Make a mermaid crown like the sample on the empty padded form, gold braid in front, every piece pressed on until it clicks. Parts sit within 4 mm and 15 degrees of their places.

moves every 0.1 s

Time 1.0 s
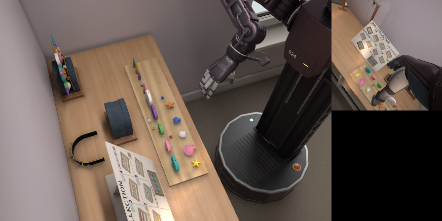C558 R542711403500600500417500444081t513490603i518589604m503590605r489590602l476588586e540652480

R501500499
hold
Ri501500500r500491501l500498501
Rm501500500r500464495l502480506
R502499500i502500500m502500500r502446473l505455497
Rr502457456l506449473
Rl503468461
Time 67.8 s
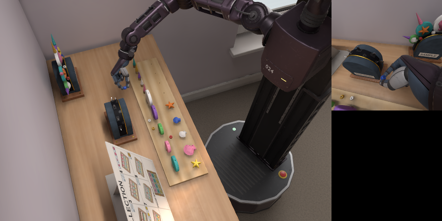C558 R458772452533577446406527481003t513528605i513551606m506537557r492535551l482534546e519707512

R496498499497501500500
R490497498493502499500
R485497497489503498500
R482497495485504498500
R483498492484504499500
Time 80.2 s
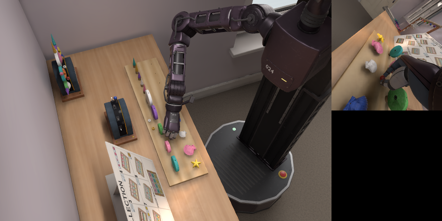C558 R505798408478597487507488401002t512530604i513550605m505537558r491534552l483533547e520732498

R501484500t501504499r500500498l500500498
R500481500r500501498
R500478499r500501499
R501477498501499500500
R500476497505499499500
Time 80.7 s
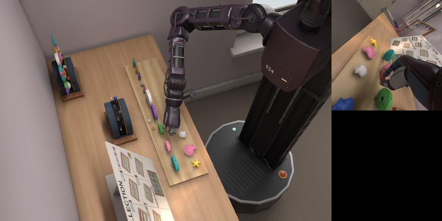C558 R505789408478597487507488401002t512529605i513550606m506537556r492535550l482533545e518727500

R498476494510499498500
R495476491514498499500
R493475488517497499500
R491477487518496500500
R489480487518496501500
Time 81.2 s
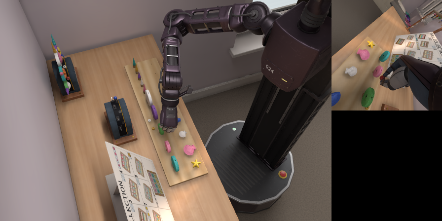C558 R502775405480597511512513402002t512529605i513550606m506537556r492535550l482533545e511723488

R487483488517495502500e486490465
R485485488517495503500e486484463
R484488489517495504500e488481463
R482490489517495504500e490479463
R481492490516495505500e493481464
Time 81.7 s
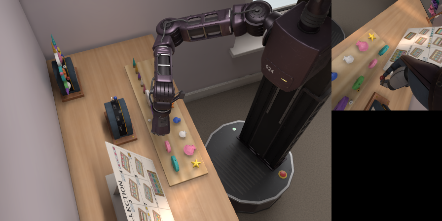C558 R493767400473588538519544412002t512529605i513550606m506537556r492535550l482533545e504715468

R480493491516495505500t500507498i501493498e495479464
R479495492516494506500t500508498i501492497r500500499l500501500e497476464
R477497493516494506500i501491497m500500499r500501499l500501499e500476464
R475499496516495507500t501509497i501490497m500500498r500501498e503481465
R473501498515495507500l500501498e505485465
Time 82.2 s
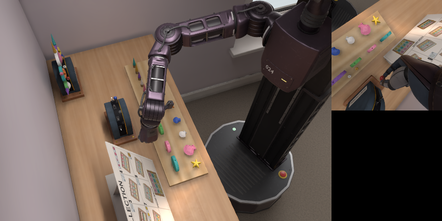C558 R481765397462572557522567429002t511529605i513549605m506537556r492535549l482534545e503703449

R468505502512496506500m500500498r500501498e506490469
R465508506509497505500m500501498e507496476
R469510511e504501486
R477511513e502501497
R487509512e499502501
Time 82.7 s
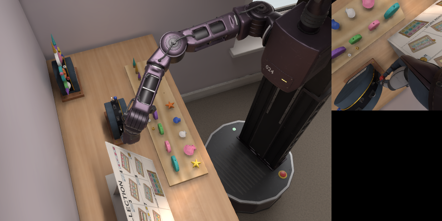C558 R463769401454559566519580443002t512529604i513549606m506538553r492536547l482535543e506701438

R495506509t501508498i501492497e499499504
R499503505t501505499i501495498m500499501r500499501l500500501
Rm500499502r500499502l501499502
Ri501496499m500499503
Rr500499502
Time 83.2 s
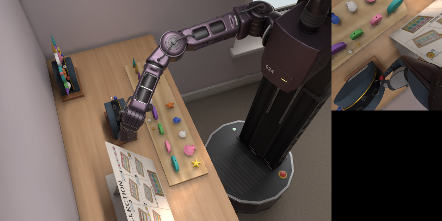C558 R461771403453559566519580443002t512529605i513550605m506537555r492535549l482534545e506701439

hold
hold
R501500503500499501500
R500501506500498502500
R499501506500498502500
